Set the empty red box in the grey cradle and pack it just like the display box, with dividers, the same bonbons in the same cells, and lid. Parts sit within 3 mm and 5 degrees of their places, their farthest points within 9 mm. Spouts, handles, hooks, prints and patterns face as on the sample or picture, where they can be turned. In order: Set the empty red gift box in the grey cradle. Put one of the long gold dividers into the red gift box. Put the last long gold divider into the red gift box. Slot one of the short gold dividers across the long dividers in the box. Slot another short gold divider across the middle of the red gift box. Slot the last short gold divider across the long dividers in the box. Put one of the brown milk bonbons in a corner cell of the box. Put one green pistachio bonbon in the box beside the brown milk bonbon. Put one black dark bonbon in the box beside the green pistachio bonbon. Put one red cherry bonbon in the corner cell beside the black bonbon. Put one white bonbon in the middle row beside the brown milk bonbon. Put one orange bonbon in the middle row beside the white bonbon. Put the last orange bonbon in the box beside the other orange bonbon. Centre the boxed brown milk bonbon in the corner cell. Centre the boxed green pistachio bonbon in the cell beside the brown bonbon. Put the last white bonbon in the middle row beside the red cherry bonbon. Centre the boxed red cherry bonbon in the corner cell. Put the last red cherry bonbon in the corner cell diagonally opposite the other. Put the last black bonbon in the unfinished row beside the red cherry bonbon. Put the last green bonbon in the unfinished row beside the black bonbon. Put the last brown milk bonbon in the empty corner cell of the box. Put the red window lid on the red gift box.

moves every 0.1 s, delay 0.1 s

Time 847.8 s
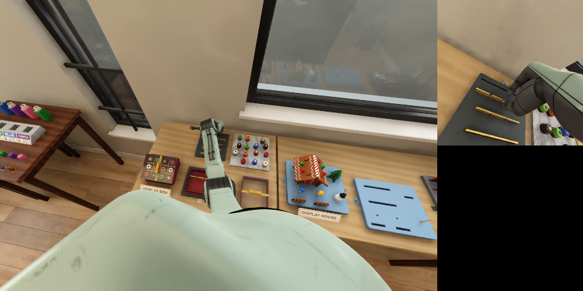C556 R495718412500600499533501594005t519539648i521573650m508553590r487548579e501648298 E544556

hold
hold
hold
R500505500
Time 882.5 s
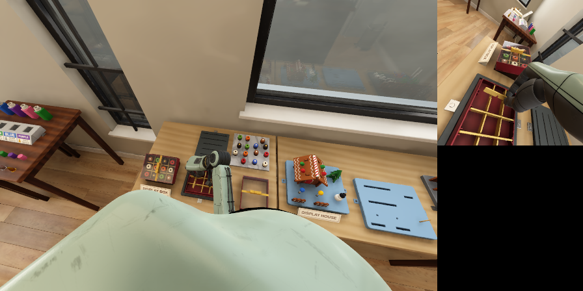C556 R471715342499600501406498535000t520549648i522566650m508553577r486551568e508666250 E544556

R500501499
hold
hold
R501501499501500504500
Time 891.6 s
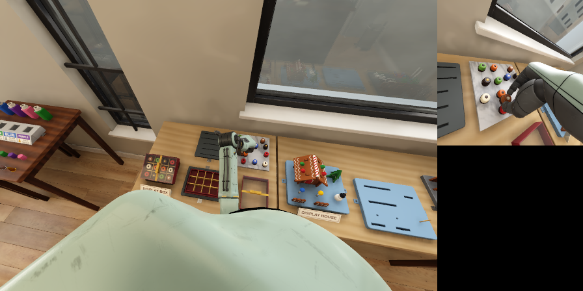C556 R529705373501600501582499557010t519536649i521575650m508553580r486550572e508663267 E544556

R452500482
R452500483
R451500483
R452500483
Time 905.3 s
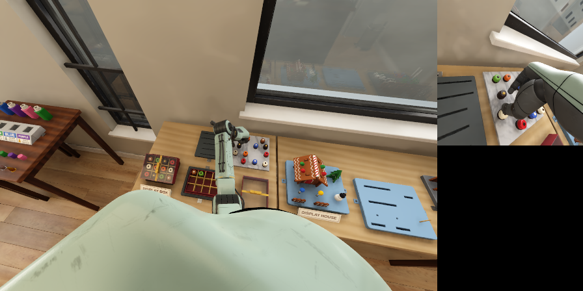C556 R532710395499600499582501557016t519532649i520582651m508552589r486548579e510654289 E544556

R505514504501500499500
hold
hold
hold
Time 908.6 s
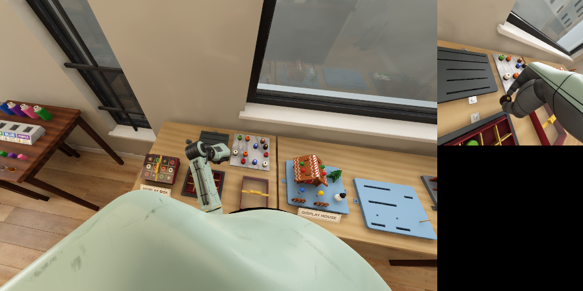C556 R497705358501600501582499557009t519536648i521575650m508553580r486550571e503666255 E544556

R473515471
R486519484
R495517495
R499509499
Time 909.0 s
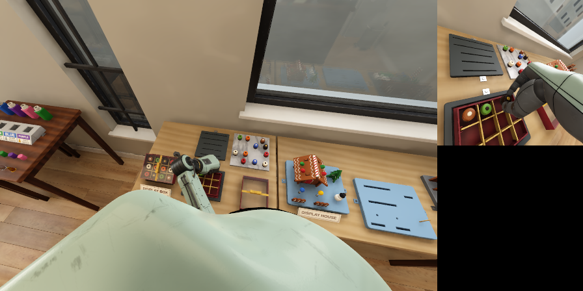C556 R488712348501600501582499557009t519536648i521575650m508553580r486550571e504666250 E544556

hold
hold
R500505499
R500510499
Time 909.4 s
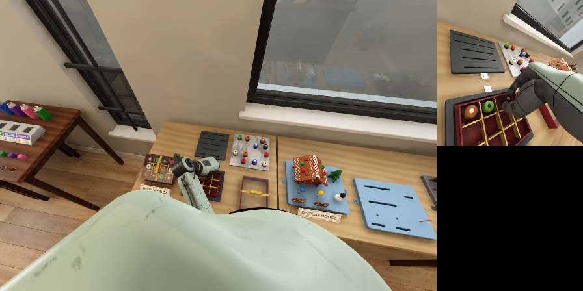C556 R488713347500600500582500557009t519536648i521575650m508553580r486550571e504666250 E544556

R501512499
R500510500
R500506500500500501500
hold
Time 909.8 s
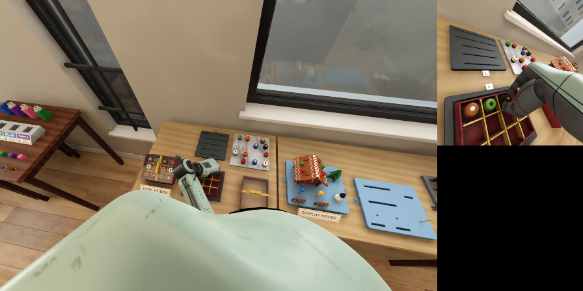C556 R488718347500600500582500557009t519536648i521575650m508553580r486550571e504666249 E544556

hold
hold
Rt501504499i500497499
Rt500501500i500499500
Rt500499500i500501500
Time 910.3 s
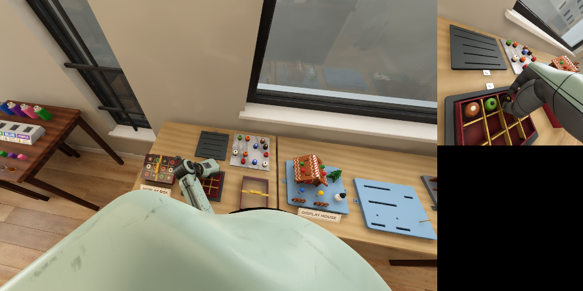C556 R488718347499600500582501557010t519536648i521575650m508553580r486550571e504666249 E544556

hold
Rt500499500i500501500
Rt500499500i500501500
Rt500497500i499503500
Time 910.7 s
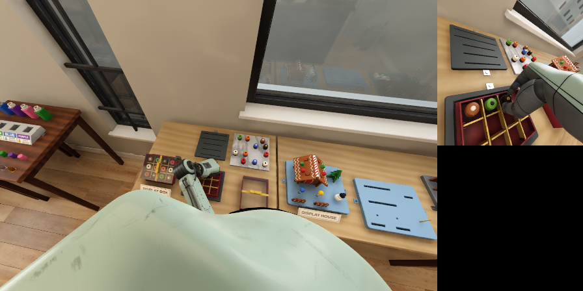C556 R488718347499600500582501557012t519534649i521577650m508553580r486550571e504666249 E544556

Rt500497500i499504500m500500501r500500501
Rm500500503r500499504
Rr500499506
R500499500m500500503r500499506
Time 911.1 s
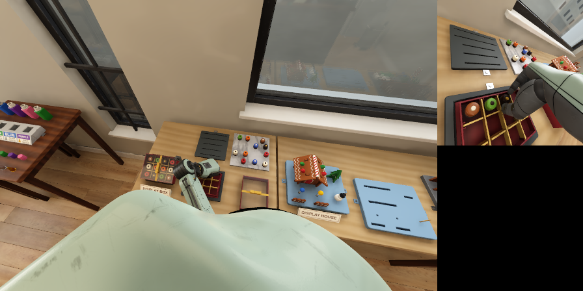C556 R488718347499600500582501557017t519531649i520581650m508553582r486550574e504666249 E544556

R500494500m500500503r500499504
R500489500
R500491500m500500503
Rr500500501
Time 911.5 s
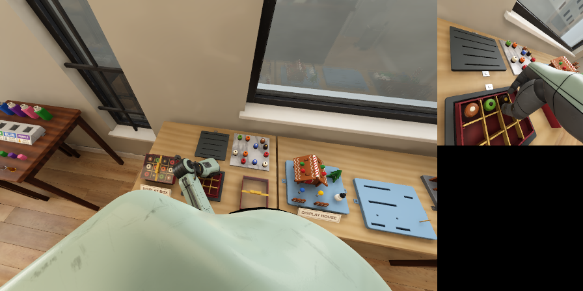C556 R488715347499600500582501557017t519531649i520581650m508553585r486548579e504666249 E544556

Rm500500503
hold
R501499501m500500502
R508495504
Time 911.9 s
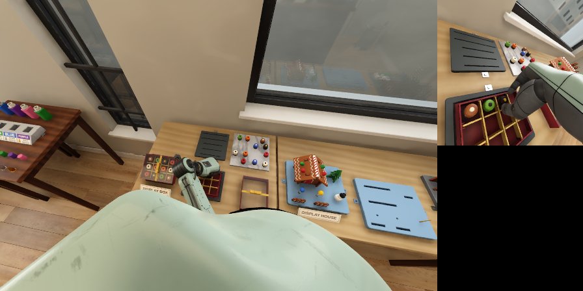C556 R488714347499600500582501557017t519531649i520581650m508553589r486548580e504666250 E544556

R518492508
R531494514
R542496519500500499500
R548498521
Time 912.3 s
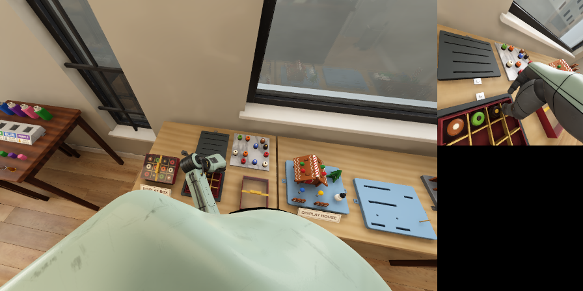C556 R503712354499600499582501557017t519531649i520581650m508553589r486548580e505666251 E544556

R549499521
R549500521
R549500522
R548501522
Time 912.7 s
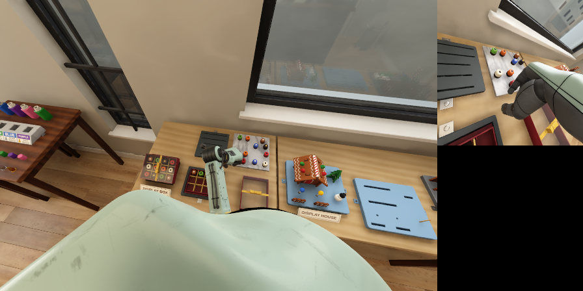C556 R522712362499600499582501557017t519531649i520581650m508553589r486548580e508666257 E544556

R545502520
R534504515
R521506510
R510504504
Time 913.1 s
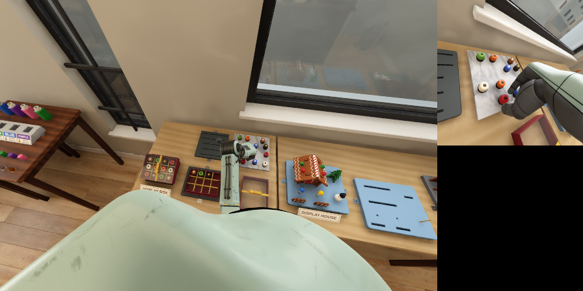C557 R537714369499600499582501557017t519531649i520581650m508553589r486548580e510664263 E544556

R503501501
hold
hold
R499505500
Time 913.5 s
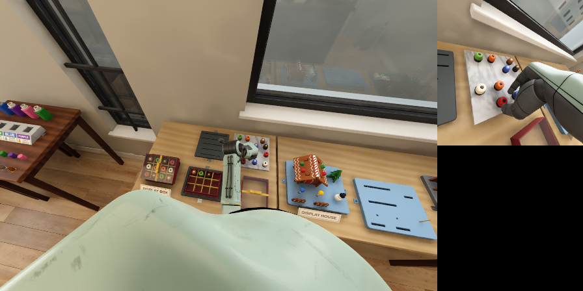C556 R538714369500600500582500557017t519531649i520581650m508553589r486548580e511664263 E544556

R499510500501500500500
R499511500
R499510499
R500506500
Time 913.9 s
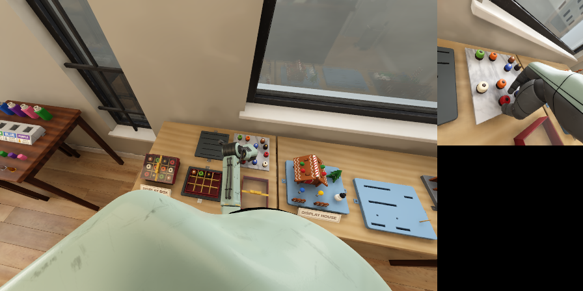C556 R538719369500600500582500557017t519531649i520581650m508553589r486548580e510664262 E544556

R500502500
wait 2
Rt501504500i501495500
Rt501505500i501493500
hold
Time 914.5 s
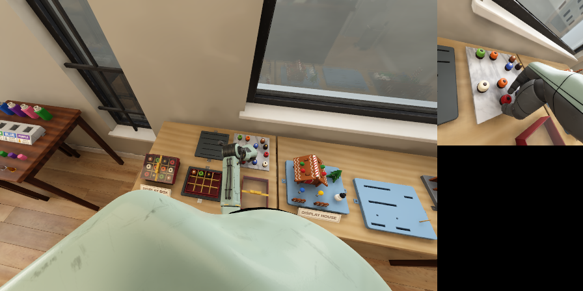C556 R538719369500600501582500557012t519534649i521577651m508553589r486548580e510664262 E544556

Rt500504500i501493500
Rt500503499i500496498r500500499
Rt500504499i500494498m500500496r500500496
R499496499t500505498
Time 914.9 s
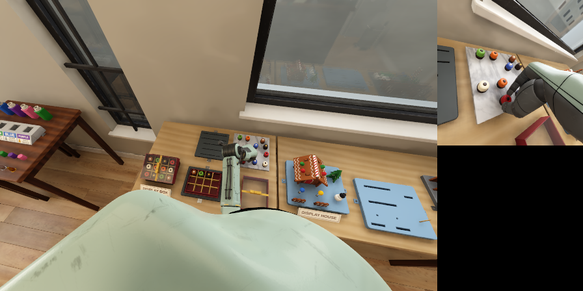C556 R538719369500600501582500557010t519534649i521574650m508553588r486549578e510664262 E544556

R497488498t501507499i501494499m500500496r500500496
R487485492m500500496r500500497
R472488483
R462493477t500506499m500500496r500501497
